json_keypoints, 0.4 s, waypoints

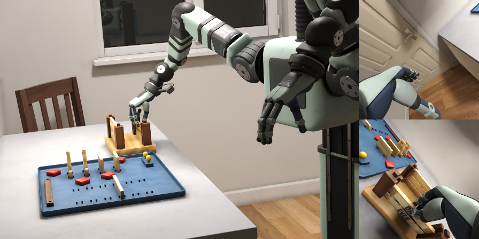R 262 -646 87, 7 2 -100, 97 -22 6, 5, tips 12 29 105, 18 47 106, 2 46 106, -8 34 56. L 437 351 266, 0 0 -100, -100 0 0, 81, tips 13 10 103, 18 -89 104, 3 -89 105, -11 -90 102. Base. Camera 1144 1218 554, -48 -85 -22, -86 50 -7
{"right": {"points": [253.7, -647.6, 206.3, 249.6, -642.9, 85.8, 273.7, -648.2, 87.4], "thumb": [11.7, 28.8, 105.3], "index": [17.9, 46.6, 106.4], "middle": [2.3, 45.8, 106.3], "ring": [-8.3, 33.9, 56.0]}, "left": {"points": [437.2, 351.1, 386.3, 386.7, 351.1, 266.4, 487.3, 351.1, 266.2], "thumb": [12.6, 10.3, 103.3], "index": [17.7, -89.0, 104.3], "middle": [3.4, -89.5, 105.3], "ring": [-10.5, -90.1, 102.1]}, "base": [0.0, 0.0, 0.000]}

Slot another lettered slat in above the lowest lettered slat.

{"right": {"points": [253.1, -647.3, 199.8, 251.4, -643.3, 79.5, 270.9, -647.6, 80.7], "thumb": [11.0, 39.0, 102.6], "index": [17.6, 42.9, 105.3], "middle": [3.2, 39.5, 103.3], "ring": [-8.3, 34.0, 55.4]}, "left": {"points": [437.0, 351.4, 386.3, 386.5, 351.4, 266.4, 487.1, 351.4, 266.2]}}
